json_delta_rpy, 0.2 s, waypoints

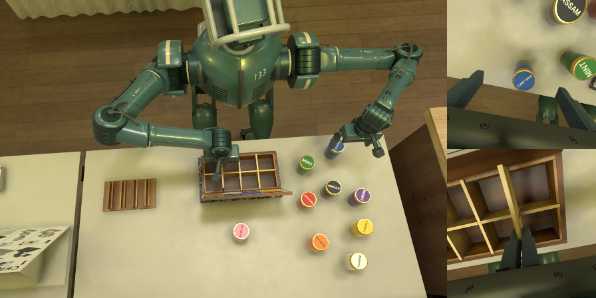R 331 -73 864, -1 0 -100, 0 -100 0, 4. L 308 359 918, 0 0 -100, 0 -100 0, 110. Base. Camera 682 -87 1929, -36 2 -93, 7 100 0

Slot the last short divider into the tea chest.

{"right": {"position": {"x": 0.0, "y": 0.0, "z": -7.0}, "rotation": {"roll": 0.0, "pitch": -0.1, "yaw": 0.0}, "grip": 0.00}, "left": {"position": {"x": -0.1, "y": -0.1, "z": 0.0}}, "base": {"forward": -0.2, "left": -0.2, "turn_left": 0.0}}
